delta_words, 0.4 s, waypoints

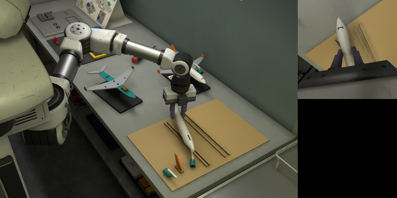R 112 841 991, -1 100 -1, 98 1 22, 30. Base. Camera 907, 0 61 79, 100 0 0

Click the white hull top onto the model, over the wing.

R left 52 up 22 away 39 cw 35 tipright 1 close 30 B500500500
